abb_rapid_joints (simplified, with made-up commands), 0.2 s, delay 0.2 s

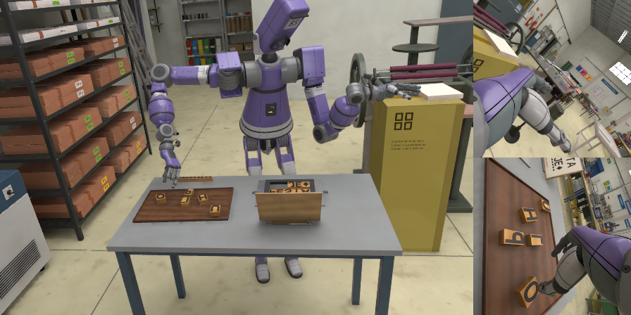R joints 86 109 -112 111 147 1 -106, 304 -513 91, 25 -38 -89, 83 56 0, 38, tips 15 10 124, 15 82 126, 7 44 74, -10 40 66. L joints 35 6 20 132 118 79 -68, 389 509 387, 71 69 -14, 69 -72 -6, 96, tips 15 12 123, 21 -106 124, 4 -106 125, -13 -107 122. Torso joints 467. Base. Camera 1723 -324 820, -91 7 -42, 12 99 -9
T_ROB_R: MoveAbsJ [86.3,109.0,-112.5,110.8,146.7,1.3,-106.2], v10, fine, tool0;
T_ROB_R: g_MoveTo 37.7;
T_ROB_R: Set_thumb [15.4,10.4,124.3];
T_ROB_R: Set_index [15.5,82.4,125.8];
T_ROB_R: Set_middle [6.6,43.7,73.7];
T_ROB_R: Set_ring [-9.9,40.4,65.7];
T_ROB_L: MoveAbsJ [35.0,6.4,20.3,132.2,118.3,78.9,-68.0], v10, fine, tool0;
T_ROB_L: g_MoveTo 96.0;
T_ROB_L: Set_thumb [15.0,12.0,123.1];
T_ROB_L: Set_index [21.1,-105.6,124.2];
T_ROB_L: Set_middle [4.0,-106.2,125.3];
T_ROB_L: Set_ring [-12.6,-106.9,121.5];
Set_torso [467.0];
Set_base [0.0,0.0,0.0];

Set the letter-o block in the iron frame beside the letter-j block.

T_ROB_R: MoveAbsJ [71.2,102.6,-105.2,107.4,150.0,18.9,-91.8], v400, fine, tool0;
T_ROB_R: g_MoveTo 37.9;
T_ROB_R: Set_thumb [15.4,10.1,124.3];
T_ROB_R: Set_index [15.5,82.5,125.7];
T_ROB_R: Set_middle [6.6,43.7,73.8];
T_ROB_R: Set_ring [-10.4,40.1,65.4];
T_ROB_L: MoveAbsJ [35.1,6.4,20.3,132.2,118.3,78.9,-68.1], v10, fine, tool0;
Set_base [0.0,0.1,0.0];
